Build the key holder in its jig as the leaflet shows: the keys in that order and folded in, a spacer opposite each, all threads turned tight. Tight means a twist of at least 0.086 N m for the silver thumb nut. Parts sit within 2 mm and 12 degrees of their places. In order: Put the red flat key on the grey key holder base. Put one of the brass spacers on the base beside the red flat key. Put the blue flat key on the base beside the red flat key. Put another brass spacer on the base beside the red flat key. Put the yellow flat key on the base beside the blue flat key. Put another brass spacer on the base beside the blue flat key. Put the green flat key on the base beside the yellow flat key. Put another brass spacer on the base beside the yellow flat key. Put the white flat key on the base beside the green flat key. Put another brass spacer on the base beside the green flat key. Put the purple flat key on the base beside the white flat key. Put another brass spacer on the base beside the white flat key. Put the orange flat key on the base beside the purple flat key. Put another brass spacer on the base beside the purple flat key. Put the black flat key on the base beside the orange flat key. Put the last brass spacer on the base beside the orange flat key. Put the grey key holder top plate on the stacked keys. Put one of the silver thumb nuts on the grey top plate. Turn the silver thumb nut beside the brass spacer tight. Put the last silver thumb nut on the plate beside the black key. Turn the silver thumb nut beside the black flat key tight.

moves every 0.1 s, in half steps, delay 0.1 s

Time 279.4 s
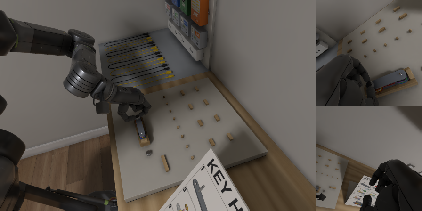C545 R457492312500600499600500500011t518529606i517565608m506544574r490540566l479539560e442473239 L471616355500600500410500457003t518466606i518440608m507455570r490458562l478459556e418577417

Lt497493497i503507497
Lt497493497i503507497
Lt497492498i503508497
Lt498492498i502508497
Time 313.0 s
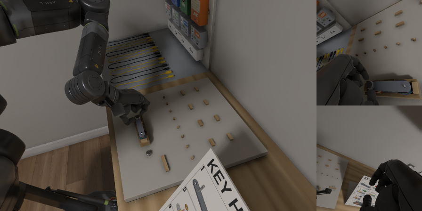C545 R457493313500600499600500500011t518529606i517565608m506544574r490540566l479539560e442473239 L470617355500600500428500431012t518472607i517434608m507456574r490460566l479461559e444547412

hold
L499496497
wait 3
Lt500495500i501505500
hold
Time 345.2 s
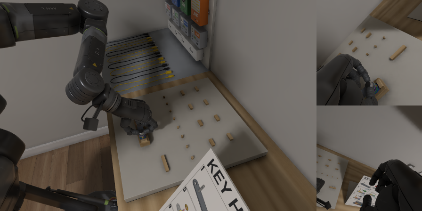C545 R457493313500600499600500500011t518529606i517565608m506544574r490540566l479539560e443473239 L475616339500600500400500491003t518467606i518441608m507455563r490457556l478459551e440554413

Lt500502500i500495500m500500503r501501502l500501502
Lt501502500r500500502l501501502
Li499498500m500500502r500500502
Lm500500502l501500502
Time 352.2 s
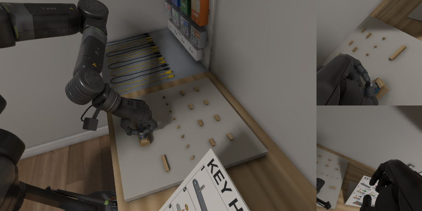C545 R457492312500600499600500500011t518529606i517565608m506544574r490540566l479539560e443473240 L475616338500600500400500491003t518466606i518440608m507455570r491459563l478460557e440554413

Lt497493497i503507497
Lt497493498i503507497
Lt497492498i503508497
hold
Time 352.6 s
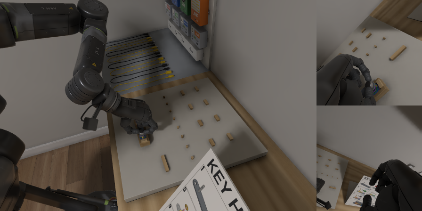C545 R457493313500600499600500500011t518529606i517565608m506544574r490540566l479539560e443473240 L475616338500600500400500491002t514465606i523441608m507455570r491459563l478460557e440553413

Lt499492498i500508497
Lt498499500i502502499
Lt496502500i503499499
Lt496503500i503497500
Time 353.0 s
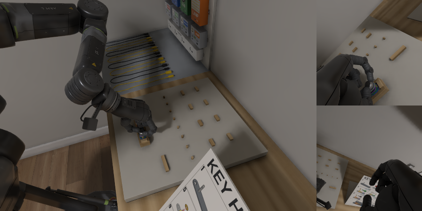C545 R457493312500600499600500500011t518529606i517565608m506544574r490540566l479539560e443473240 L475616338500600500400500491000t510463606i526443608m507455570r491459563l478460557e440553413

Lt499503500i501496500
Lt504503500i496495500
Lt510503500i492495500
Lt511502500i490497500
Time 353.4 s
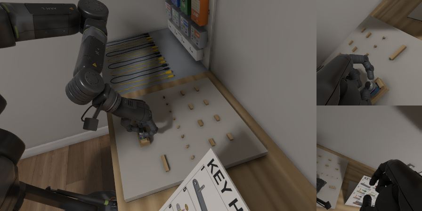C545 R457493313500600499600500500011t518529606i517565608m506544574r490540566l479539560e443473240 L475616339500600500400500491004t508467606i527439608m507455570r491459563l478460557e440554413

Li494500500
Lt503497499i497505499
Lt501494498i501508498
Lt500492498i501509498
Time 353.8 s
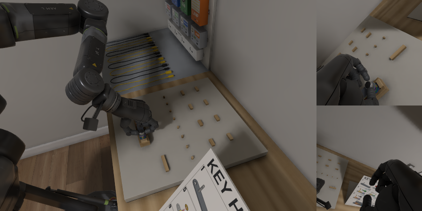C545 R457493313500600499600500500011t518529606i517565608m506544574r490540566l479539560e443473240 L475616339500600500400500491005t519467606i518439608m507455570r491459563l478460557e440554413

Lt499494498
Lt498494498
Lt497493497i502507497
Lt497493497i503507496
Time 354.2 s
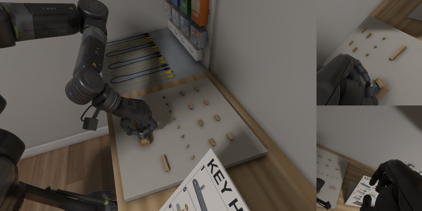C545 R457492312500600499600500500011t518529606i517565608m506544574r490540566l479539560e443473240 L475616338500600500400500491003t518466606i518440608m507455570r491459563l478460557e440553413

Lt497493497i504507496
Lt497492497
Lt497492498i502508497
Lt499492498i501508497
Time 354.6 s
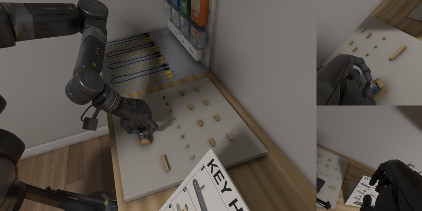C545 R457493313500600499600500500011t518529606i517565608m506544574r490540566l479539560e443473240 L475616339500600500400500491002t514465606i523441608m507455570r491459563l478460557e440553413

Lt500492498i500508497
Lt497500500i502500500
Lt496502500i503497500
hold
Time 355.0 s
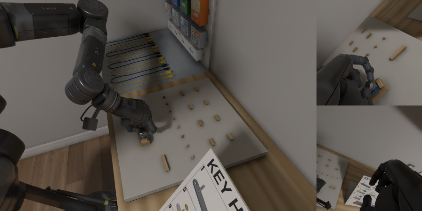C545 R457493313500600499600500500011t518529606i517565608m506544574r490540566l479539560e443473240 L475616339500600500400500491000t509464606i527443608m507455570r491459563l478460557e440554413

Lt502503500i499495500
L499498497t508503500i493495500
Lt511503500i490496500
Lt509502499
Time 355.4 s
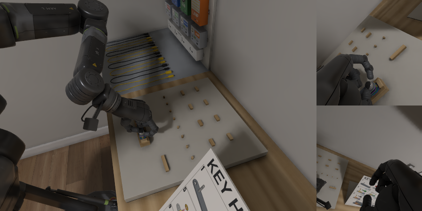C545 R457493313500600499600500500011t518529606i517565608m506544574r490540566l479539560e443473240 L475616339500600500400500491005t510467606i526438608m507455570r491459563l478460557e440554413

Lt505499499i496503499
Lt502495498i500507498
Lt501492498i501509498
Lt499493498i501507498
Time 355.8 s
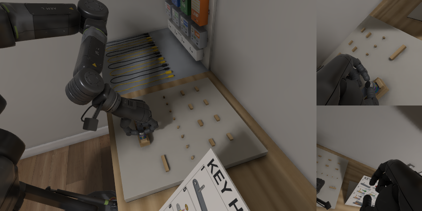C545 R457493313500600499600500500011t518529606i517565608m506544574r490540566l479539560e443473240 L475616339500600500400500491004t519467605i519440607m507455570r491459563l478460557e440554413

Lt498494498
Lt498493498
Lt497493497i502507497
Lt497493497i503507497
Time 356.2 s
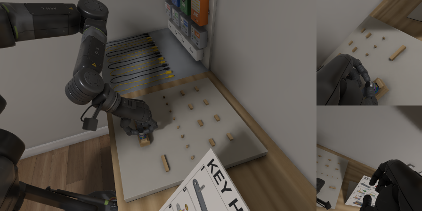C545 R457493312500600499600500500011t518529606i517565608m506544574r490540566l479539560e443473240 L475616338500600500400500491003t517466606i518440608m507455570r491459563l478460557e440554413

Lt497492497i504508497
Lt498492497
Lt498492498i501508497
hold
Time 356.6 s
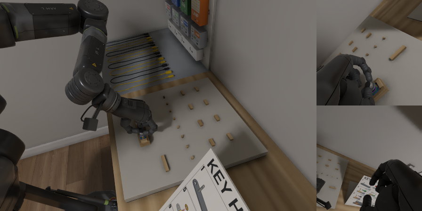C545 R457493313500600499600500500011t518529606i517565608m506544574r490540566l479539560e443473240 L475616338500600500400500491001t512465606i524442608m507455570r491459563l478460557e440554413

Lt497499500i502501500
Lt496502500i503498500
Li504497500
Lt500503500i501496500
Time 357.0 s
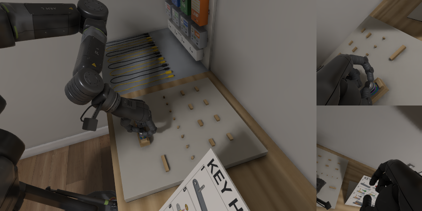C545 R457493312500600499600500500011t518529606i517565608m506544574r490540566l479539560e443473240 L475616338500600500400500491000t508464606i527443608m507455570r491459563l478460557e440554413

Lt506503500i496495500
Lt510503500i491496500
Lt510502500i490497500
Lt507500499i494501499
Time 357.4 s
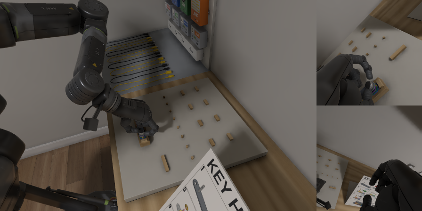C545 R457493313500600499600500500011t518529606i517565608m506544574r490540566l479539560e443473239 L475616339500600500400500491007t515468606i522437608m507455570r491459563l478460557e440554413

Lt503496499i498505499
Lt501493498i501509498
Lt498493498i501509498
hold
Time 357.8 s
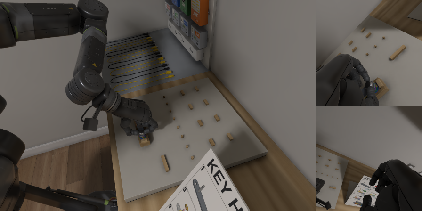C545 R457493313500600499600500500011t518529606i517565608m506544574r490540566l479539560e443473240 L475616339500600500400500491003t519466605i518440607m507455570r491459563l478460557e440554413

Li502506497
Lt497494498
Lt497493498i503507497
Lt497493497i503507497
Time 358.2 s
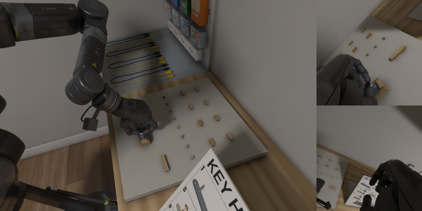C545 R457493312500600499600500500011t518529606i517565608m506544574r490540566l479539560e443473240 L475616338500600500400500491003t517466606i519441608m507455570r491459563l478460557e440554413

Lt497492497i503508497
hold
Lt498492498i500508497
Lt497498500i502502499
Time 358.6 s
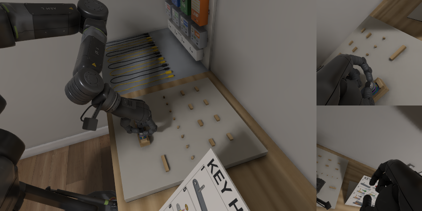C545 R457492312500600499600500500011t518529606i517565608m506544574r490540566l479539560e443473240 L475616338500600500400500491001t511465606i525443608m507455570r491459563l478460557e440554413

Lt497500500i503499499
Lt496502500i503497500
Lt498503500i501496500
Lt503503500i497495500
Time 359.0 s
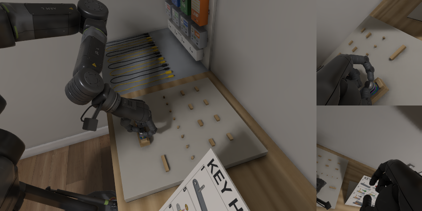C545 R457493313500600499600500500011t518529606i517565608m506544574r490540566l479539560e443473240 L475616339500600500400500491001t507465606i528441608m507455570r491459563l478460557e440554413

Lt509503500i493495500
Lt511503500i490497500
Lt509501500i493500500
Lt504498499i497504499
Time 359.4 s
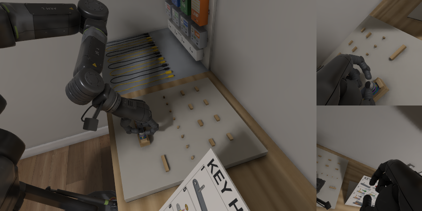C545 R457493312500600499600500500011t518529606i517565608m506544574r490540566l479539560e443473239 L475616339500600500400500491007t515468606i521436608m507455570r491459563l478460557e440554413

Lt501495498i500507498
Lt500492498i501509498
Lt499494498
Lt498494498
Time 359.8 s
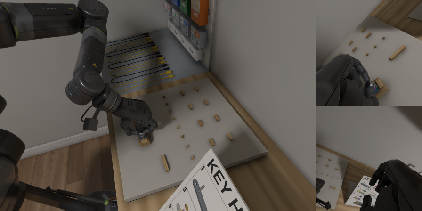C545 R457493313500600499600500500011t518529606i517565608m506544574r490540566l479539560e443473240 L475616339500600500400500491004t519467606i518440608m507455570r491459563l478460557e440554413

Li502507497
Lt497493498i503507497
Lt496493498
Lt496492498i503508497
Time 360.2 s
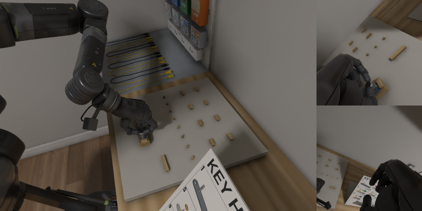C545 R457492312500600499600500500011t518529606i517565608m506544574r490540566l479539560e443473240 L475616338500600500400500491003t516466606i520440608m507455570r491459563l478460557e440553413

Lt497492497
Lt498491497i501508497
Li500508497
Lt497499500i503501500
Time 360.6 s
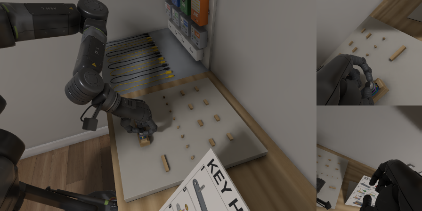C545 R457493312500600499600500500011t518529606i517565608m506544574r490540566l479539560e443473240 L475616338500600500400500491001t511465606i524442608m507455570r491459563l478460557e440553413

Lt496502499i504498499
Li503497499
Lt501503500i500495500
Lt507503500i494495500
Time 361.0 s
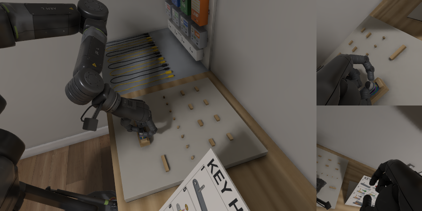C545 R457493313500600499600500500011t518529606i517565608m506544574r490540566l479539560e443473240 L475616339500600500400500491002t507465605i528441608m507455570r491459563l478460557e440554413

Lt511503500i490496500
Lt510502500i491498500
Lt506499500i496502500
Lt502496499i499506499
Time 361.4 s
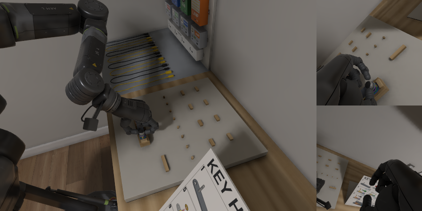C545 R457493313500600499600500500011t518529606i517565608m506544574r490540566l479539560e443473240 L475616339500600500400500491008t517469606i519436608m507455570r491459563l478460557e440554413

Lt500493498i501509498
Lt499493498i501508498
Lt498494498
hold
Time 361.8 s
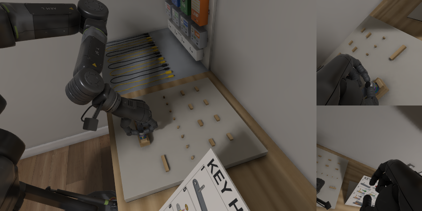C545 R457493312500600499600500500011t518529606i517565608m506544574r490540566l479539560e443473240 L475616338500600500400500491004t519467606i518440608m507455570r491459563l478460557e440554413

Lt497493498i502507497
Lt497493497i503507496
Lt497492497i504507497
Lt497492497i503508497
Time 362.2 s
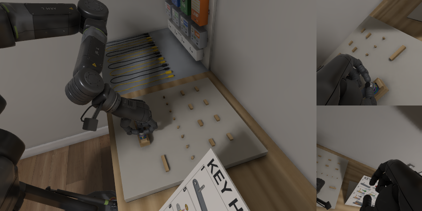C545 R457493312500600500600500500011t518529606i517565608m506544574r490540566l479539560e443473240 L475616338500600500400500491002t515466606i521441608m507455570r491459563l478460557e440554413

Lt498492498i502508497
Lt499492498
Lt498498500i502501500
Lt497501500i503498500
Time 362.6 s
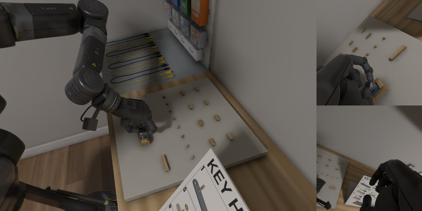C545 R457492312500600499600500500011t518529606i517565608m506544574r490540566l479539560e443473240 L475616338500600500400500491000t510464606i526443608m507455570r491459563l478460557e440554413

Lt496502500i503497500
Lt499503500i501496500
Lt504503500i496495500
L499498497t510503500i492495500
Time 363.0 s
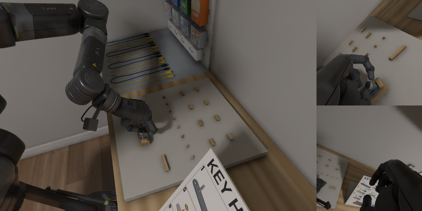C545 R457493313500600499600500500011t518529606i517565608m506544574r490540566l479539560e443473240 L475616339500600500400500491002t507465606i528441608m507455570r491459563l478460557e440554413

Lt511503500i491497500
Lt508501499i494500499
Lt503497499i497505499
Lt501494498i500508498
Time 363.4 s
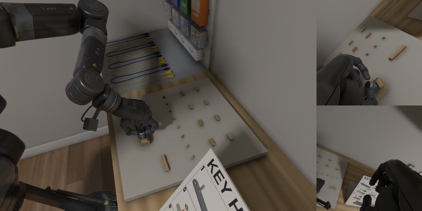C545 R457493313500600499600500500011t518529606i517565608m506544574r490540566l479539560e443473240 L475616339500600500400500491008t519469606i518437608m507455570r491459563l478460557e440554413

Lt500492498i501509498
Lt498494498
hold
Lt497494498i502507497
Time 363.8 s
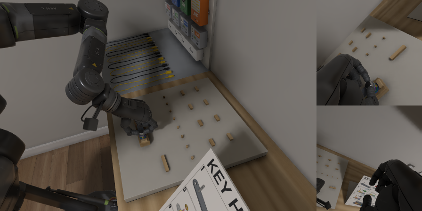C545 R457493313500600499600500500011t518529606i517565608m506544574r490540566l479539560e443473240 L475616339500600500400500491003t519466606i518440608m507455570r491459563l478460557e440554413

Lt497494498i503507497
Lt496493498i503507497
Lt497492497i503508497
Lt497492497i502508497
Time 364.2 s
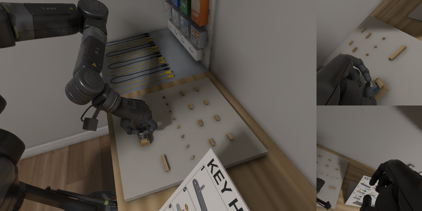C545 R457493313500600499600500500011t518529606i517565608m506544574r490540566l479539560e443473240 L475616338500600500400500491002t514466606i521441608m507455570r491459563l478460557e440554413

Lt498492497
hold
Lt497500500i503500499
Lt496502500i504498499
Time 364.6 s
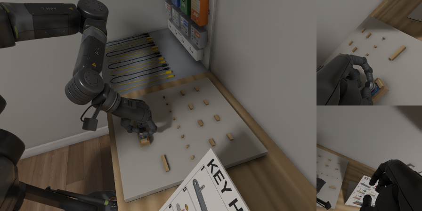C545 R457493312500600499600500500011t518529606i517565608m506544574r490540566l479539560e443473240 L475616338500600500400500491000t510464606i525443608m507455570r491459563l478460557e440554413

Lt497503500i503497499
Lt502503500i499495500
Lt508503500i494495500
Lt511503500i490496500
